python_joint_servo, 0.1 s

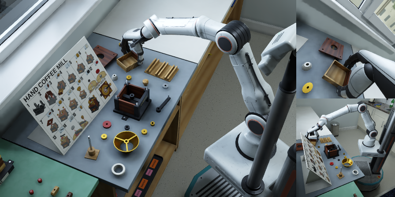R joints -8 28 89 -16 30 6, 776 102 35, 1 0 -100, 100 2 1, 75, tips 22 18 177, 33 114 178, 9 114 178, -14 57 86, -30 57 77. Torso joints 346. Base. Camera -440 980 1389, 52 -42 -74, -63 -78 -1
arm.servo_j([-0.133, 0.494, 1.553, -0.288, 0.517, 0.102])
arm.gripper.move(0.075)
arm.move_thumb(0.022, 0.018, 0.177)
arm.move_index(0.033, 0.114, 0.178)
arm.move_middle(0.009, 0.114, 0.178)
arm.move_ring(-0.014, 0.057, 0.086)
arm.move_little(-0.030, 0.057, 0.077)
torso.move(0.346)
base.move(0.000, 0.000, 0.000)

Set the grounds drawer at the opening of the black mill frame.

arm.gripper.move(0.060)
arm.move_thumb(0.023, 0.038, 0.175)
arm.move_index(0.033, 0.104, 0.177)
arm.move_middle(0.009, 0.104, 0.176)
arm.move_ring(-0.014, 0.058, 0.083)
arm.move_little(-0.030, 0.058, 0.075)
